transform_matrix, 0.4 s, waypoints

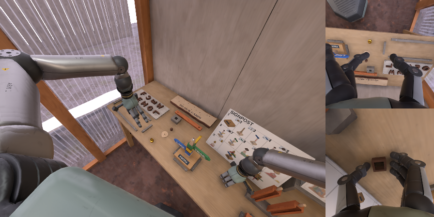R 460 -264 18, -1 2 -100, -63 77 3, 47, tips 0 -32 145, 23 32 147, 0 32 147, -23 32 147. L 501 369 282, -2 -3 -100, 40 91 -4, 48, tips 0 34 145, 23 -102 129, 0 -32 147, -23 -102 129. Base. Camera 128 31 834, 64 26 -73, 37 -93 0
right matrix: -0.773 -0.634 -0.014 0.460 -0.634 0.773 0.025 -0.264 -0.005 0.028 -1.000 0.018; gripper: 0.047; thumb: 0.000 -0.032 0.145; index: 0.023 0.032 0.147; middle: 0.000 0.032 0.147; ring: -0.023 0.032 0.147
left matrix: -0.915 0.403 -0.016 0.501 0.404 0.914 -0.035 0.369 0.000 -0.038 -0.999 0.282; gripper: 0.048; thumb: 0.000 0.034 0.145; index: 0.023 -0.102 0.129; middle: 0.000 -0.032 0.147; ring: -0.023 -0.102 0.129
base: 0.000 0.000 0.000

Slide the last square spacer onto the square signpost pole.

right matrix: -0.777 -0.629 -0.018 0.461 -0.629 0.776 0.035 -0.264 -0.008 0.039 -0.999 0.019; gripper: 0.026; thumb: 0.000 -0.022 0.145; index: 0.023 0.020 0.147; middle: 0.000 0.019 0.147; ring: -0.023 0.020 0.147
left matrix: -0.915 0.403 -0.010 0.501 0.403 0.915 -0.036 0.369 -0.005 -0.037 -0.999 0.282; gripper: 0.049; index: 0.023 -0.102 0.130
